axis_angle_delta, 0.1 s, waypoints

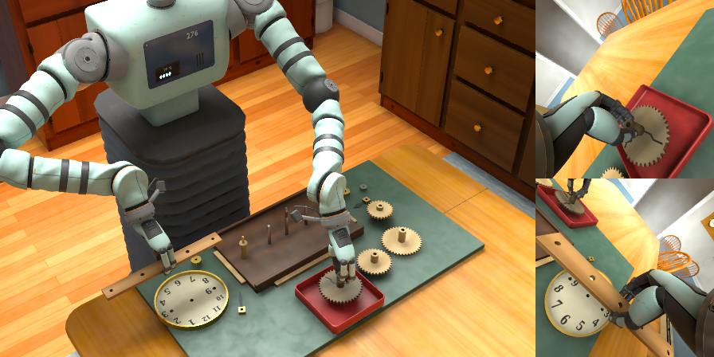R 413 -266 136, 0 0 -100, 100 0 0, 27, tips 13 19 104, 18 59 105, 4 59 105. L 639 53 87, 0 0 -100, -98 18 0, 10, tips 13 -29 104, 20 -52 105, 6 -51 105. Base. Camera 1453 -682 1264, -64 43 -63, 58 81 -3

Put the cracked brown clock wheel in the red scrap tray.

right position: 0.0 0.0 0.0; rotation: -0.34 -0.88 0.33 0.3; gripper: 1.3; thumb: 0.2 1.9 -0.5; index: -0.1 -1.2 -0.3; middle: 0.0 -0.6 -0.2
left position: 0.0 0.1 -2.3; rotation: 0.40 0.08 0.91 0.4; gripper: 0.0; thumb: 0.2 -1.3 -0.4; index: -0.2 0.8 -0.3; middle: 0.0 0.5 -0.2
base: 0.1 -0.1 0.0
